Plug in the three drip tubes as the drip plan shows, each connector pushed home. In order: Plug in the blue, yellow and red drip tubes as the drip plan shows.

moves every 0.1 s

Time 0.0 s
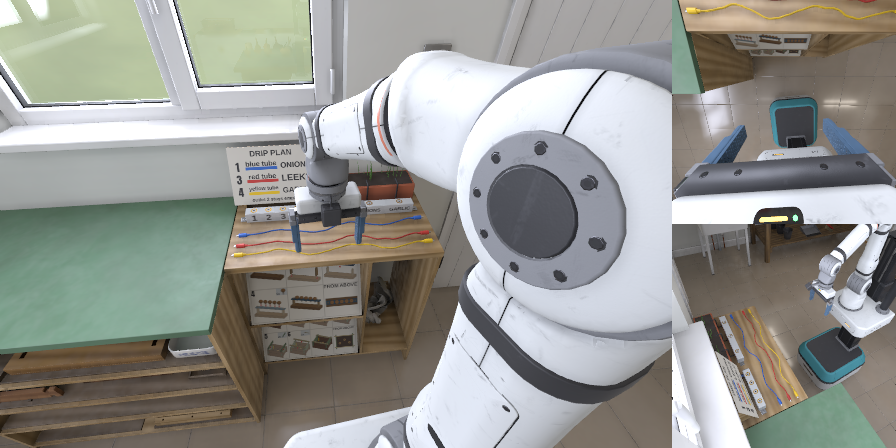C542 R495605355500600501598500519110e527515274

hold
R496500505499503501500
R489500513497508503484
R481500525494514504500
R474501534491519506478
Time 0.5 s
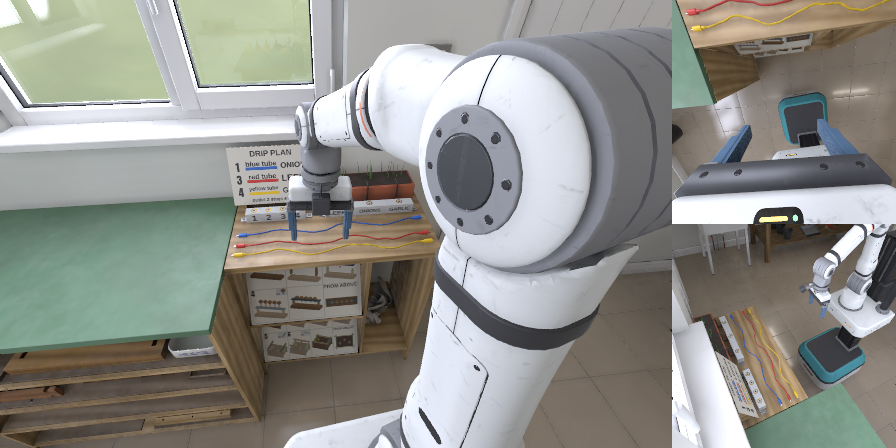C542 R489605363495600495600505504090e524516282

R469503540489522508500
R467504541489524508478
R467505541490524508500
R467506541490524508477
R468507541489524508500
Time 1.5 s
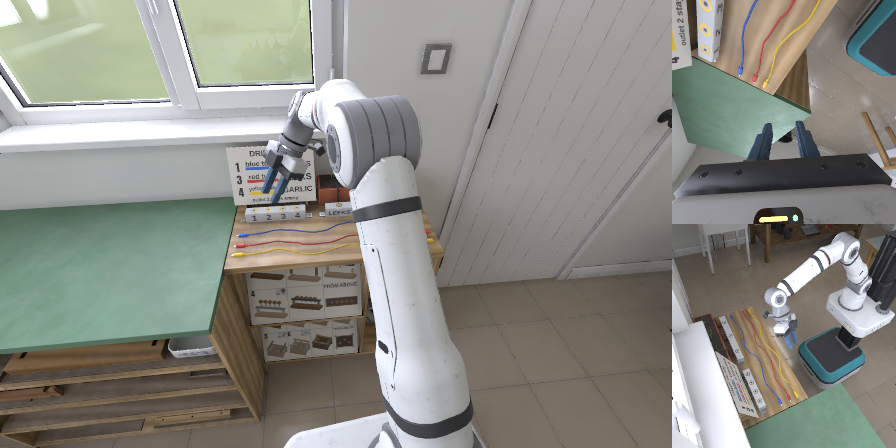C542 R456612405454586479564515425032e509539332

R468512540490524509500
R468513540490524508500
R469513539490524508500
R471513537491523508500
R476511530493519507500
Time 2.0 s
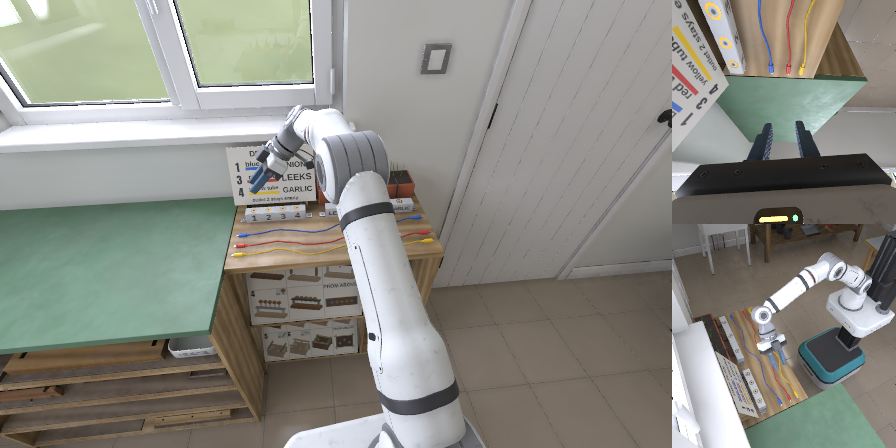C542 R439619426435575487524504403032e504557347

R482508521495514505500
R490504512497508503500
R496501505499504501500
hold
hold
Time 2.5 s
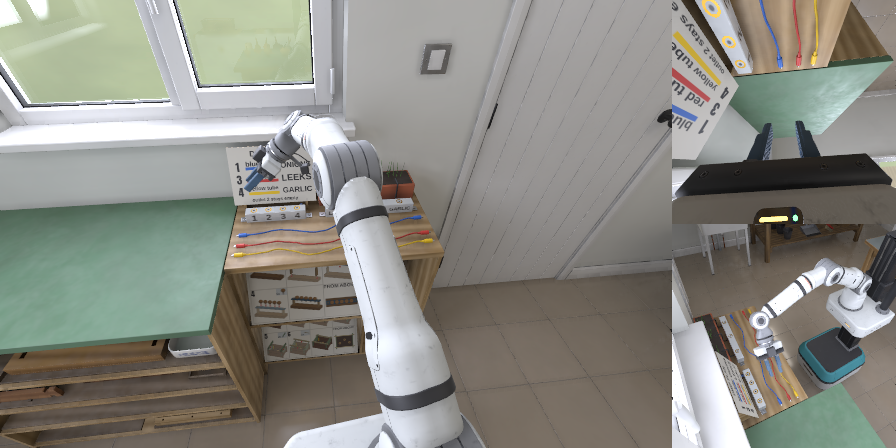C542 R434622432430571493510500401032e503562350

hold
R500501500
R500506500e500507500
R500514500e500515500
R500520500e500520500
R500524499e500521500
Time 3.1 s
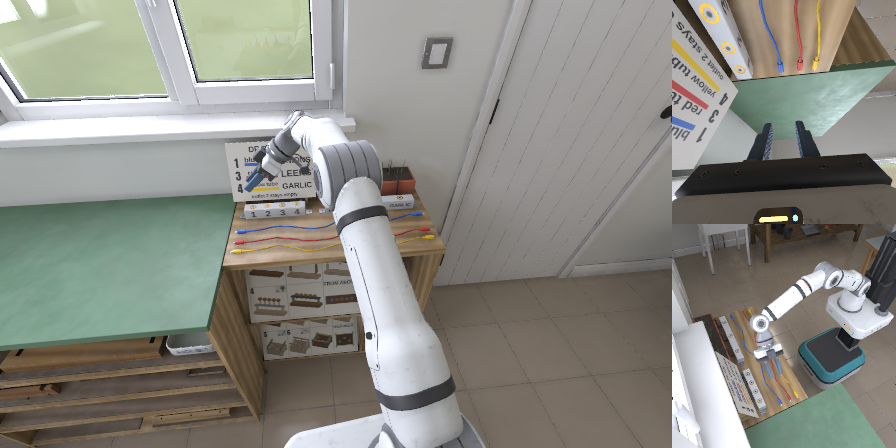C542 R434622432430571493510500401032e503562350

R500526499e500522501
R500523500e500522501
R500520500e500521500
R500520500e500521500
R500520500e500521500
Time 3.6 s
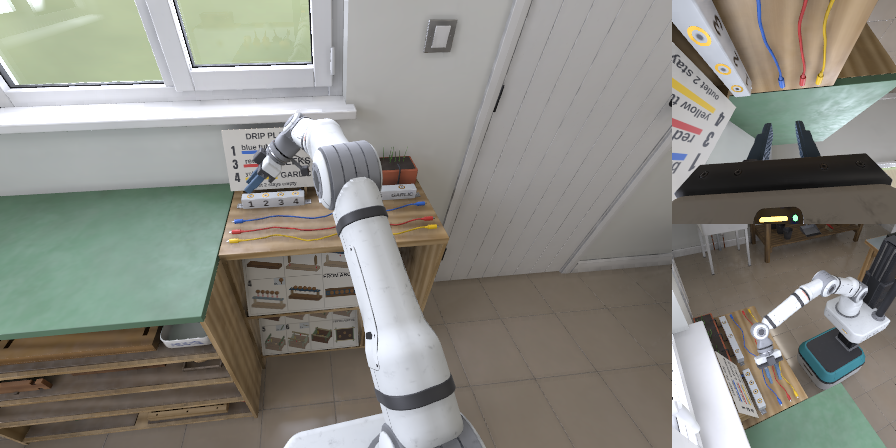C542 R434623432430571493510500401032e503564350

R500521500e500521500
R500520499e500520500
R500519500e500520500
R500519500e500520500
R501519500e500520500
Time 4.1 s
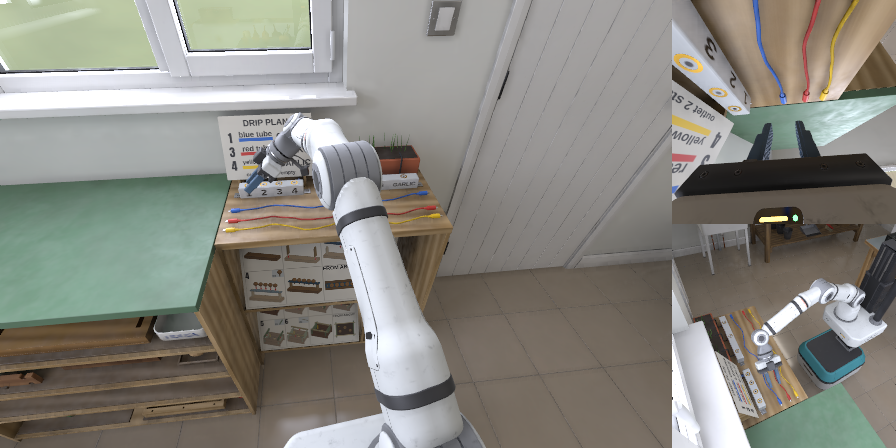C542 R434623432430571493510500401032e503563350

R500516500e501519499
R500510500e500515499
Re500507499
hold
hold
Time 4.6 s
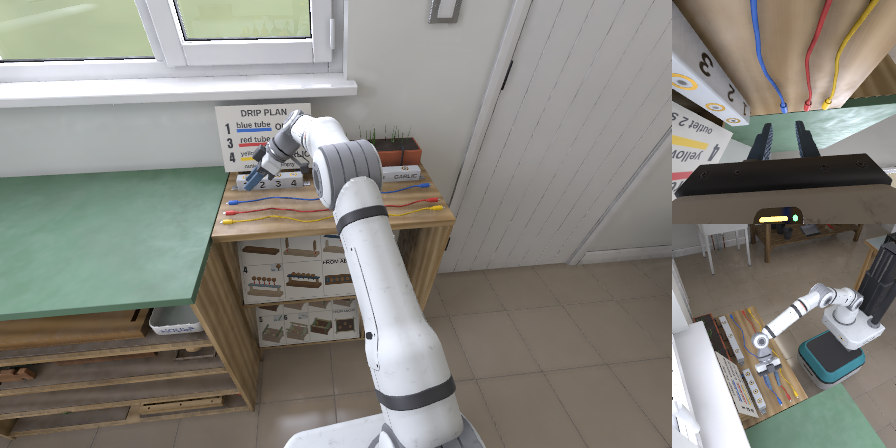C542 R434621432430571493510500401032e503562350

hold
hold
R495504499500499500500
R489508498
R484513497500499500500
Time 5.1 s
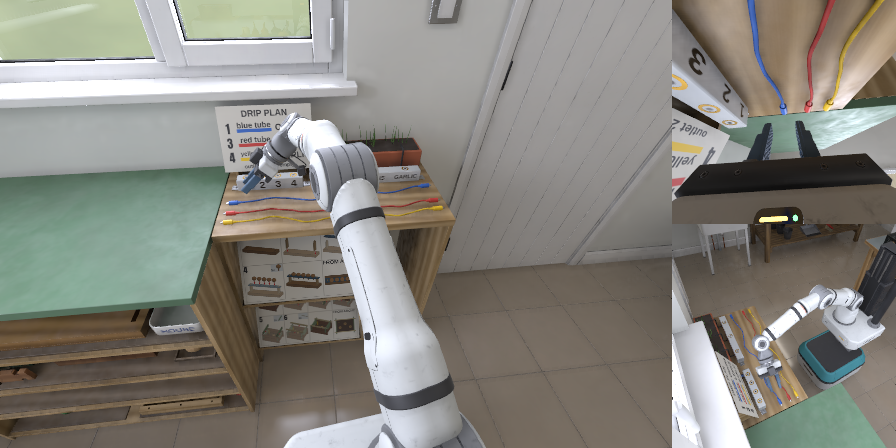C542 R431624432430571492511500401032e501563350

R482515497500498500500
R482517498
R483519498500498500500
R485518497
R489519498500499501500
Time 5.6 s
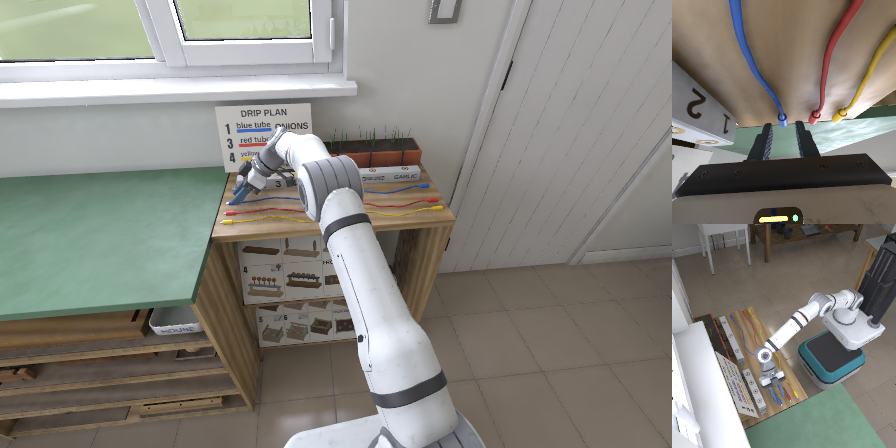C542 R423632431430571490514500401032e496570352

R493514499
R496510500500499500500
R498505500
hold
R498504499500500500468
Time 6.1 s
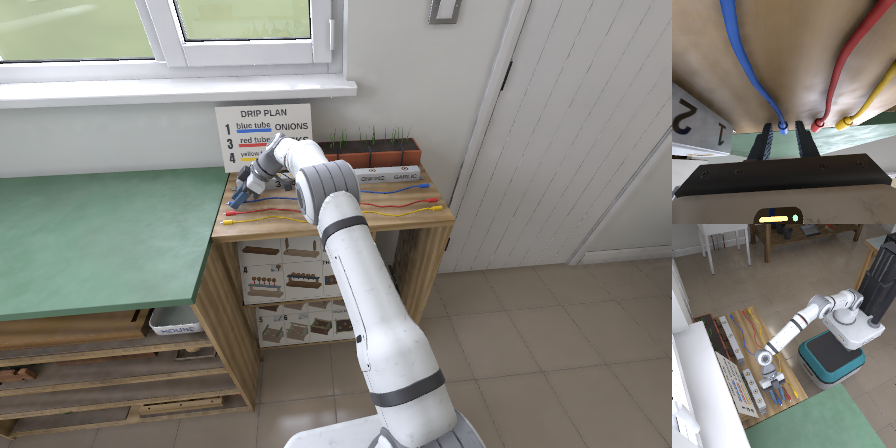C542 R421636431430571489516500401032e495573354

hold
hold
hold
R499504498
hold
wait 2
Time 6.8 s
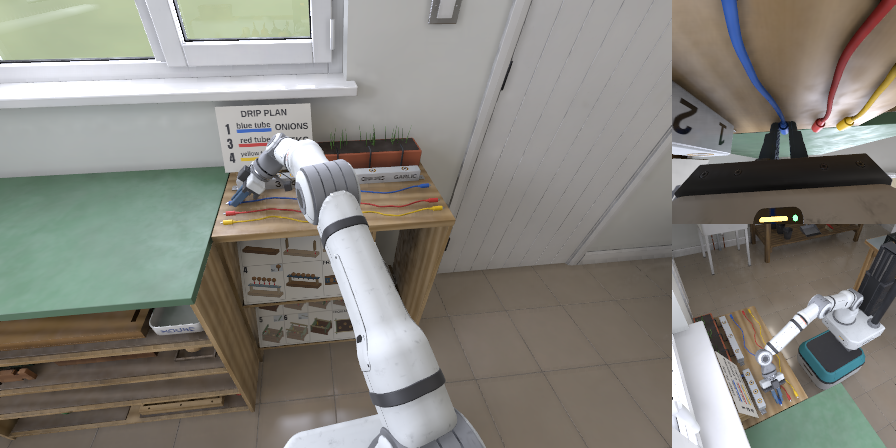C542 R421636431430570490515501401012e495573353

R499501499501498498500
R500497500503497497500
R500490501507493494500
R501484502513489490500
R502482502516486488500
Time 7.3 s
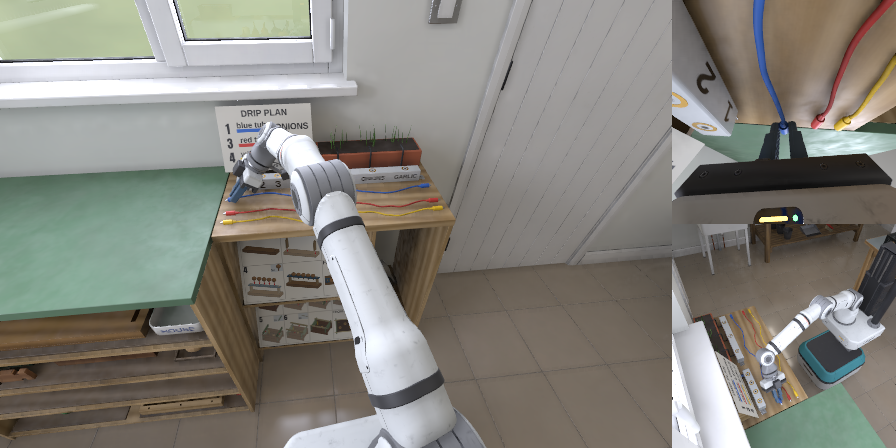C542 R421632431440579492529512405012e493572352

R503482502517485487500
R503483503517484487500
R503484503517484487500
R504484504517485487500
R504484505518485486500
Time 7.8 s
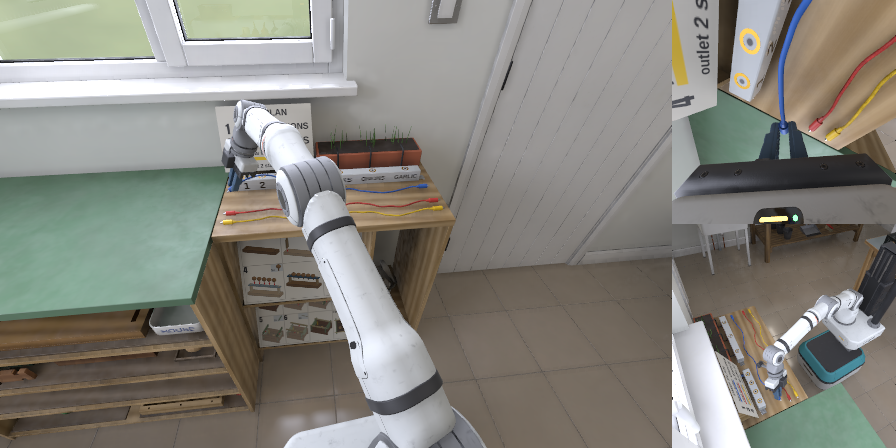C542 R423624433459591503556528422012e488569348

R505484507518485486500
R505486509517485487500
R505488511517485487500
R505491513518484487500
R504494514518485487500
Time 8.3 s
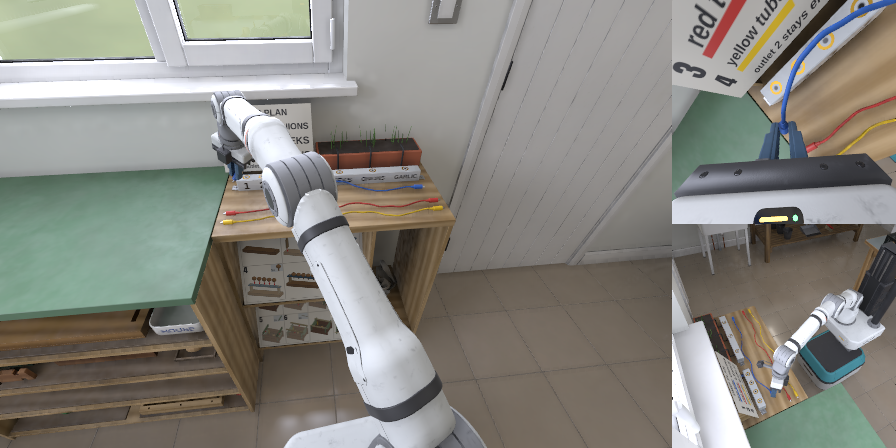C542 R426617439480594528584531456012e485564343

R503495516517485487500
R502497516517485487500
R502500517518485487500
R501501516518485487500
R500503516517485487500
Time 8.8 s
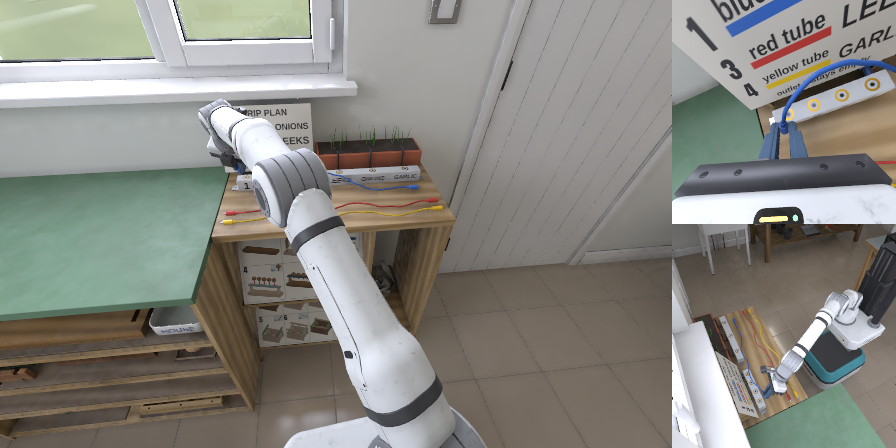C542 R427616447490585551597519487012e482561340

R501506515517485487500
R501507513516486489500
R500507508512490492500
R500506504508493494500
R499503501
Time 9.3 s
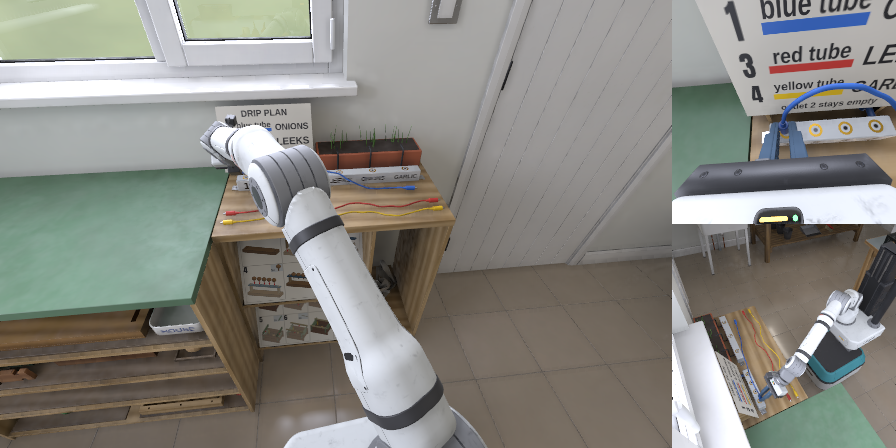C542 R427620453492572569599500512012e482559337

hold
R500500500500500500500
hold
hold
R502502501
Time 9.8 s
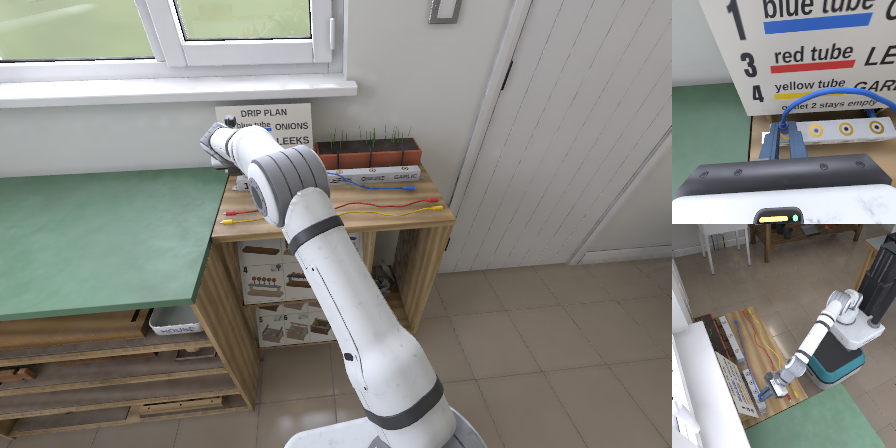C542 R427620453492572569599500512012e482559337

R503505502
R502507501
R501506500
R500507500
R501509500
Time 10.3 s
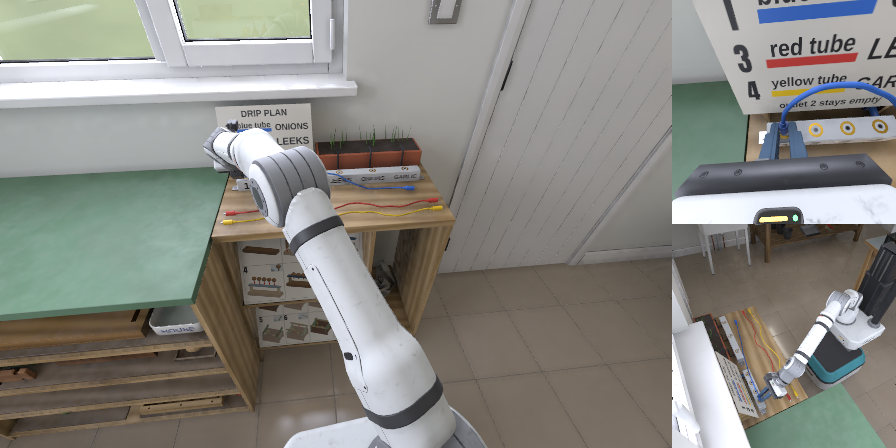C542 R427623454492571570599500512012e482559338

R501511500
R501514500
R501515500
R501515500
R501508500
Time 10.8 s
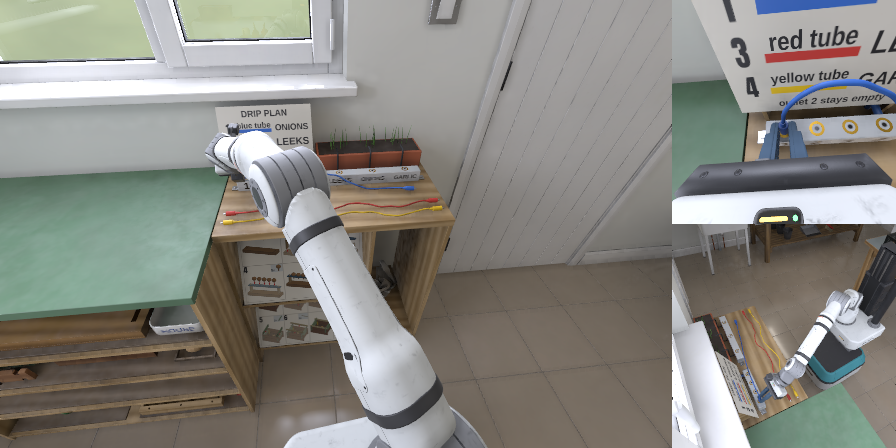C542 R427624454491570571599500512012e482560338

R501504500
R501500500
R501497500
hold
R501499500
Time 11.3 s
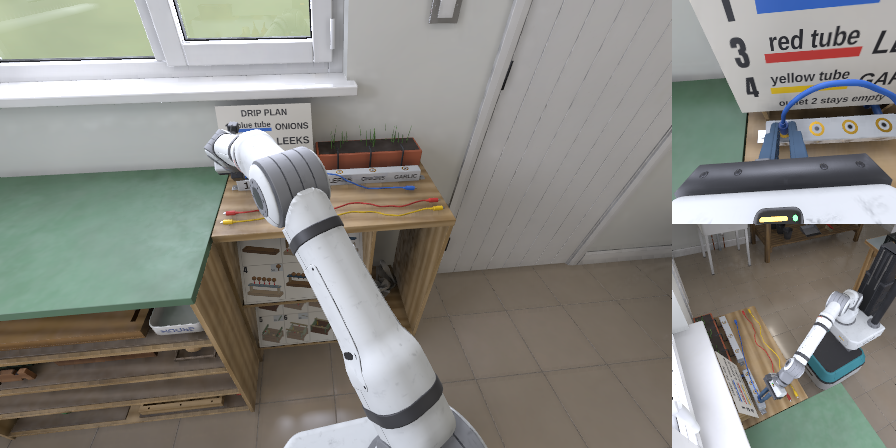C542 R427624453492572569599500512012e482560338

hold
hold
hold
hold
hold
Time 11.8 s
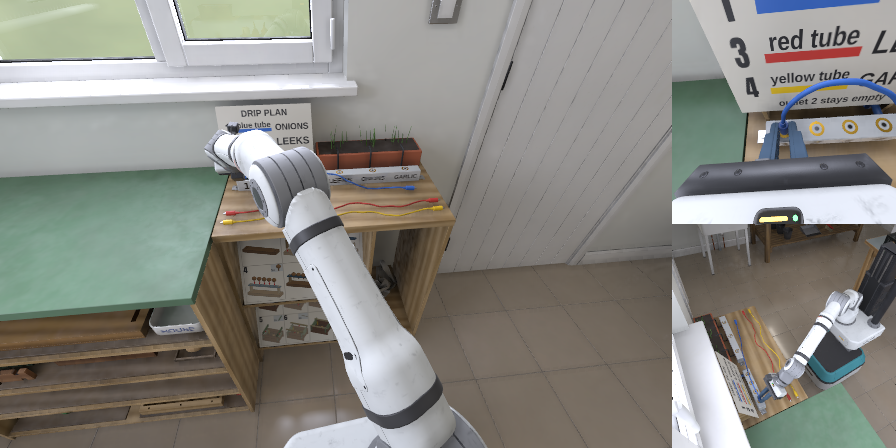C542 R427624453492572569599500512012e482560338

hold
hold
hold
R501499500500500500518
hold
hold
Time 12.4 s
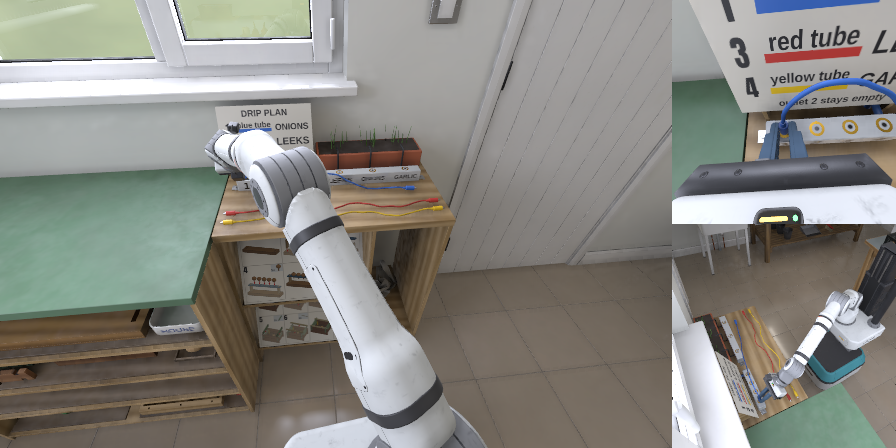C542 R427624454491572569599500512015e482560338

hold
hold
hold
R500498497
R503491490
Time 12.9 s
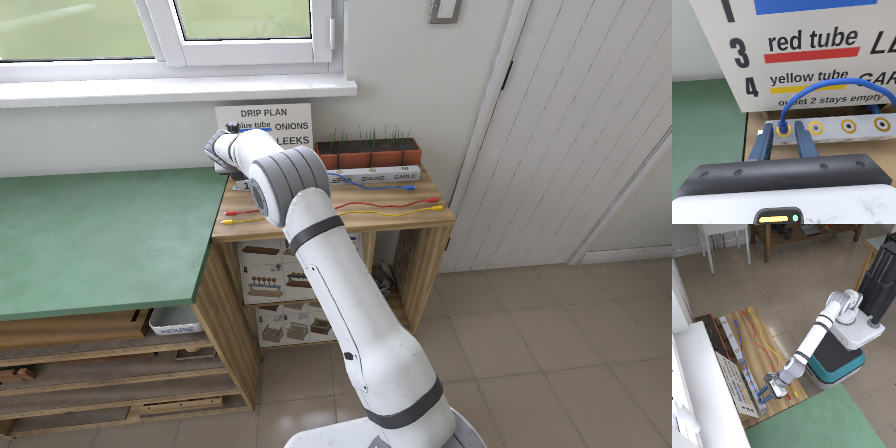C542 R428624453492572569599500512030e482559338

R509483483500500499500
R522476476498498497503
R534477473495495494500
R546481477491490490500
R552488485487486487500
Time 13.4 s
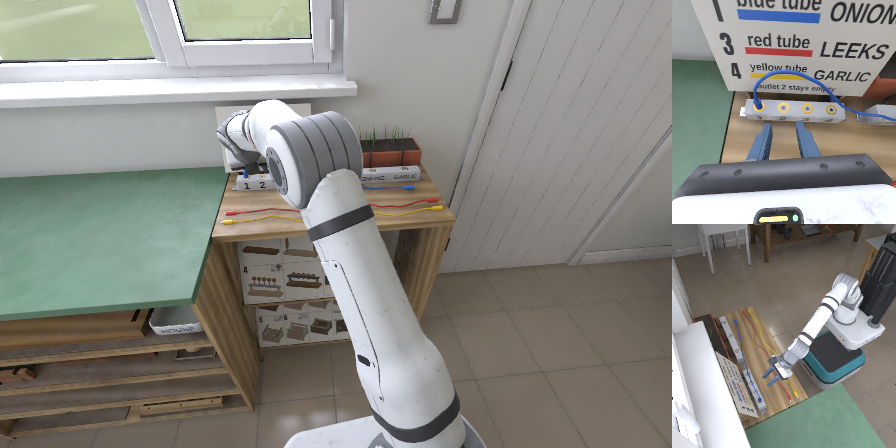C542 R441614442493577564598492520033e492543329

R555494492485485485500
R556497495484484484500
R557499499484484484500
R557499502485484484500
R557501504485484484500
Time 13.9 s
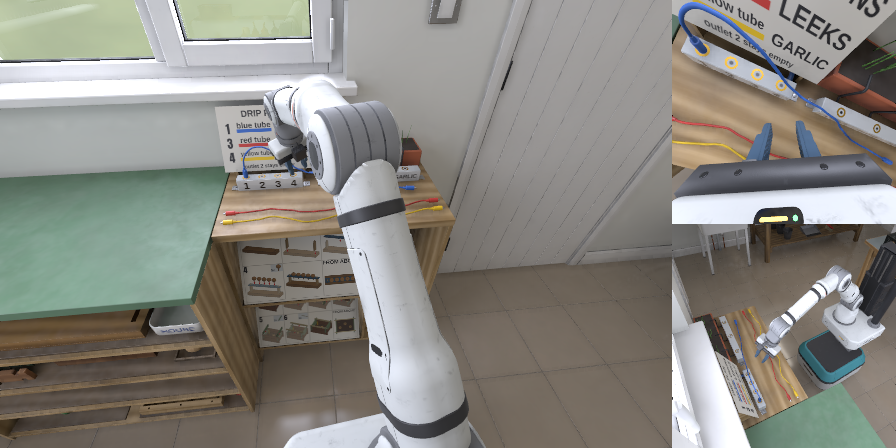C542 R474612439504593537580475555033e503541332

R557502505485484484500
R557502507485484484500
R556502508485484484500
R556504508485484484500
R556505509485485483500
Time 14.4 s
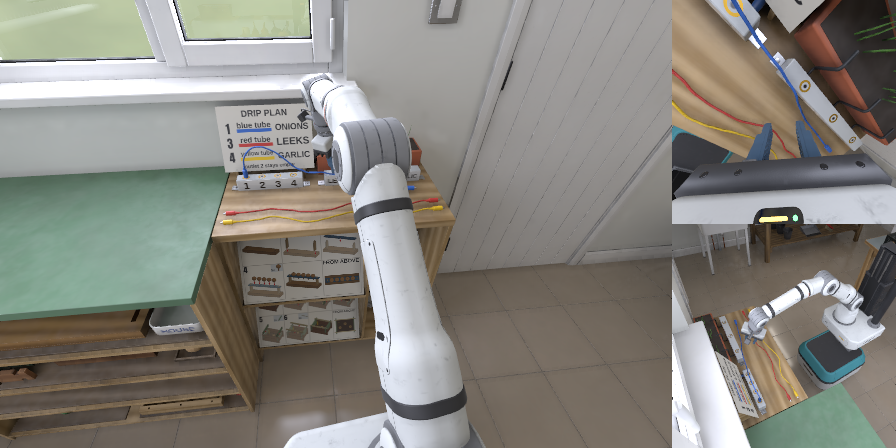C542 R502613443522596516554474580033e510550343

R556505509486485483500
R555506509486484484500
R556507509485484484500
R554509510486484484500
R551512509487485484500
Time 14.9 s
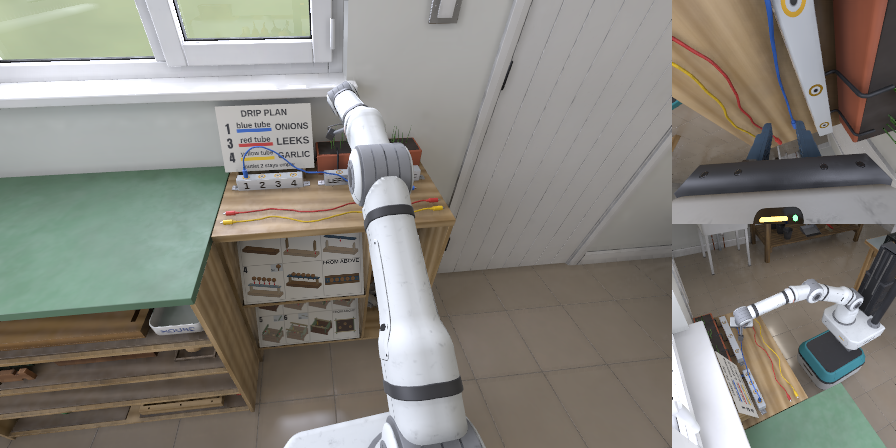C542 R535617448550587501518489598033e516565355

R545513508488487486500
R531514509491490489500
R518512508494493493500
R507505504
R502501501
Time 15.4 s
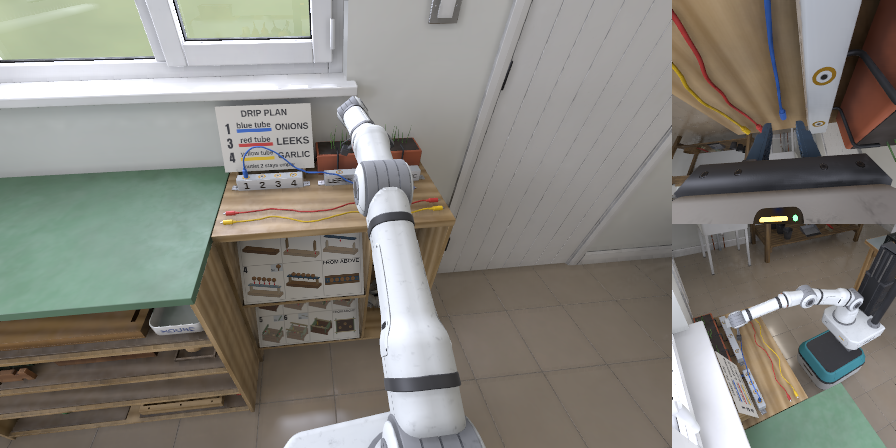C542 R547623451561579497504500600033e519576360

hold
hold
R507504500500496498500
R515509499500492496500
R520513497501489496500
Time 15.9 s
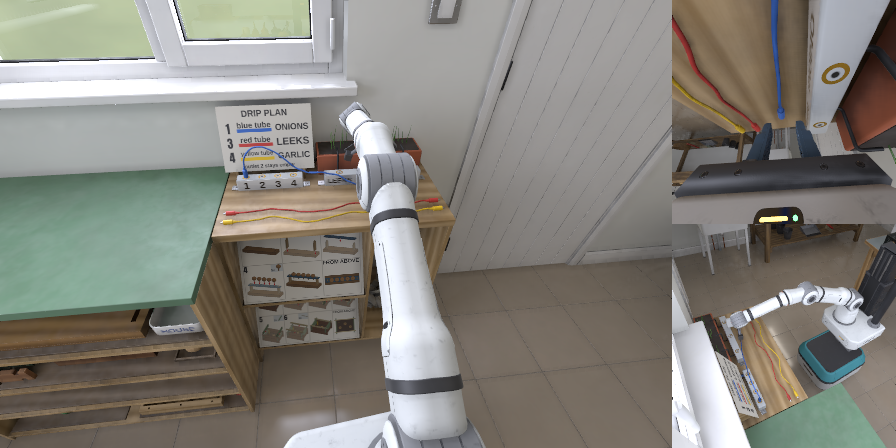C542 R551626451564576502497500600033e520572359

R521517497501487496500
R520520497501486495500
R516521499500487495500
R509517499500490496500
R505513499500493498500
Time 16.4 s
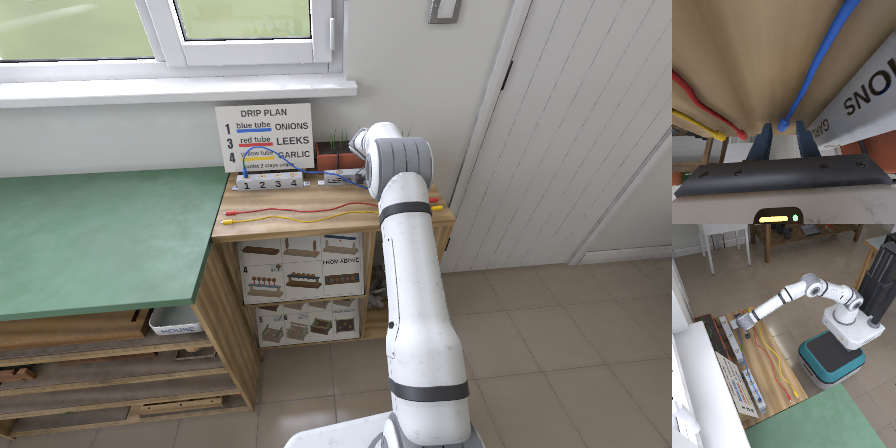C542 R559636450568571517475500597033e523562354

hold
hold
R500502500500500500500
R500502500500500500467
hold
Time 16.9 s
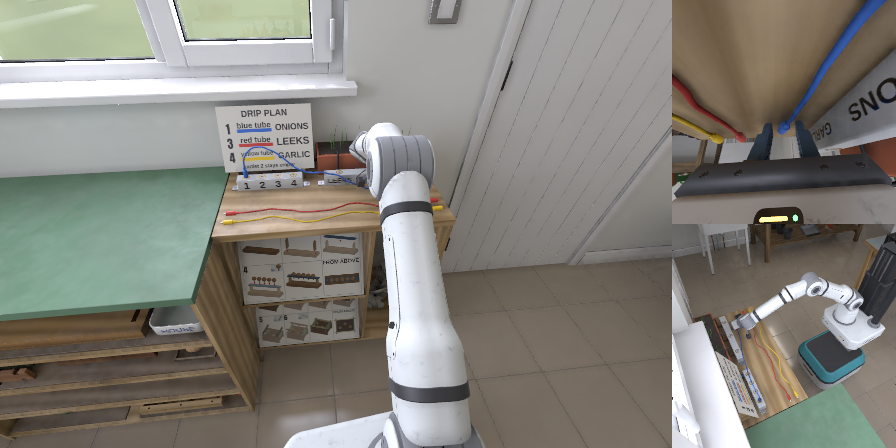C542 R559636451568570520473499596028e524561353

hold
hold
hold
hold
hold
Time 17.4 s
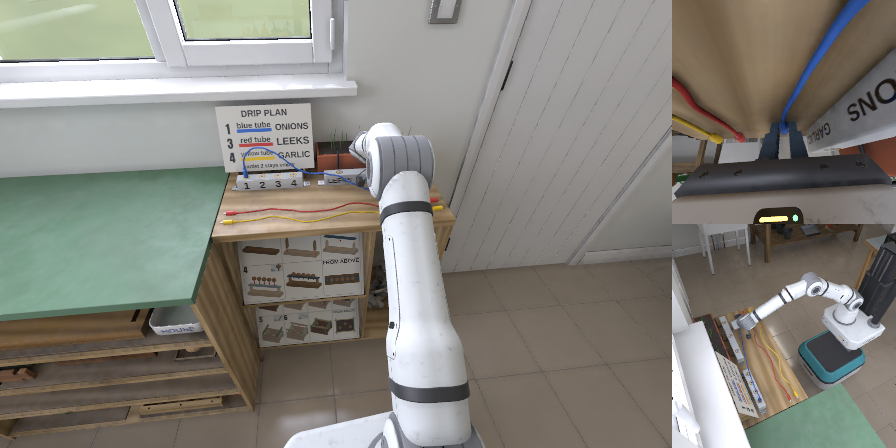C542 R559636451568570520473499596013e524561353

hold
R500498499500502501500
R499494499501504503500
R497487501505507508500
R495483501509511513500
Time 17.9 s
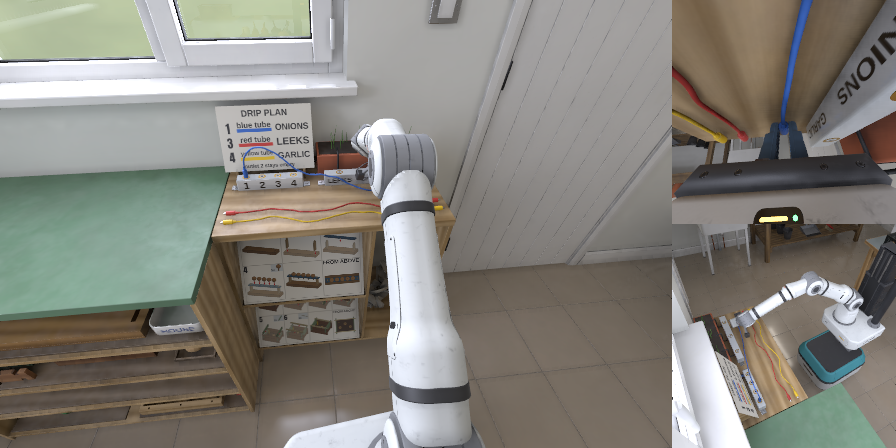C542 R558634450565574518479495598013e524560352

R493482501511514515500
R492483501511516516500
R490483501511516517500
R489484500511516517500
R488485500511515517500
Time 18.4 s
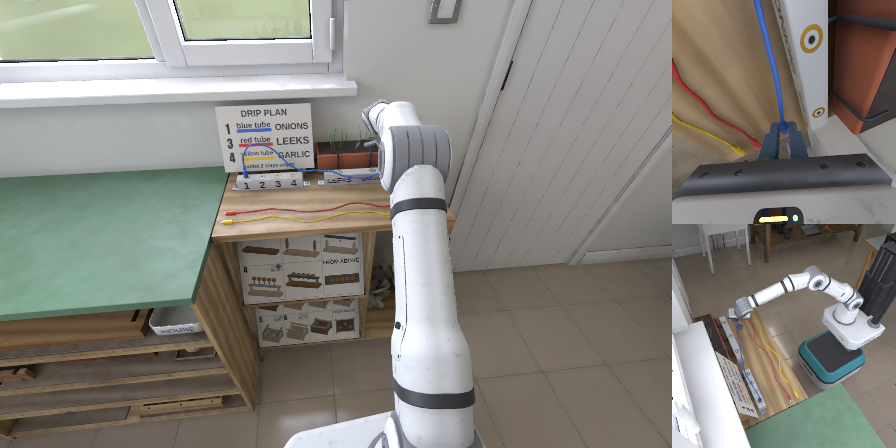C542 R554625451546587519512473596013e527555349

R487486501511515517500
R486487501511516517500
R484489501511516517500
R484490501512515517500
R484490502512515517500
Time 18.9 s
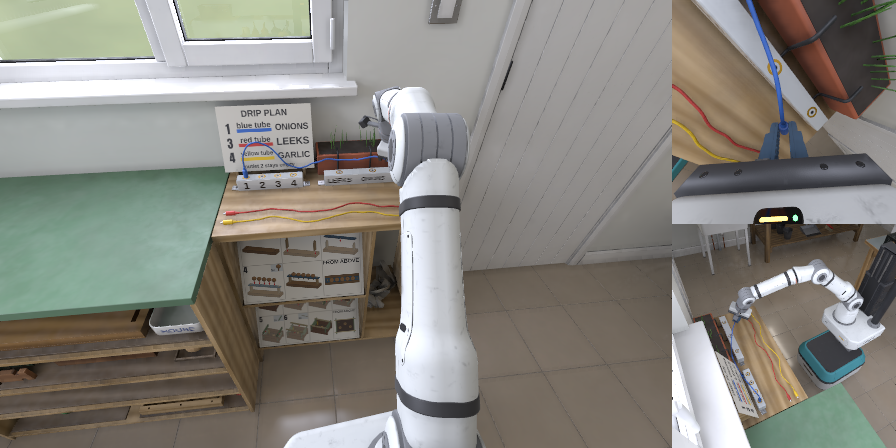C542 R546618451524593529548463580013e530548343

R484491504511516517500
R484493506511516517500
R484495508511515517500
R485495508511515517500
R486497511512515517500
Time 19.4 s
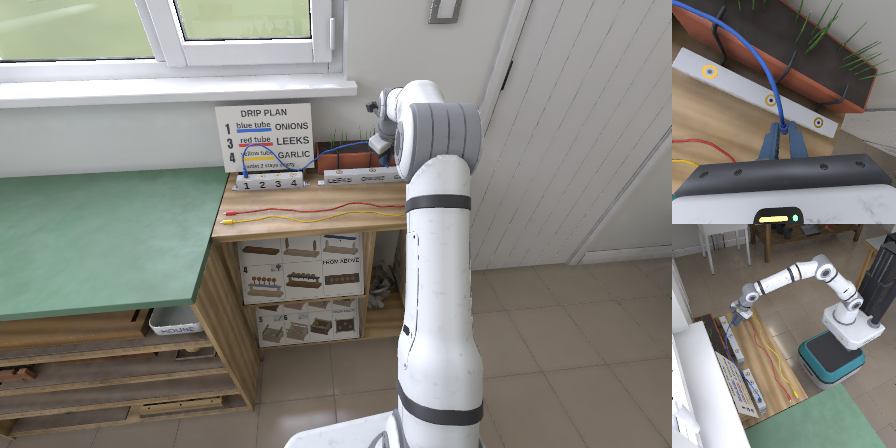C542 R536615455504589546581471550013e531543339

R486499512512516517500
R487501514511516517500
R489503514511515516500
R491505514511515516500
R493507512511514515500
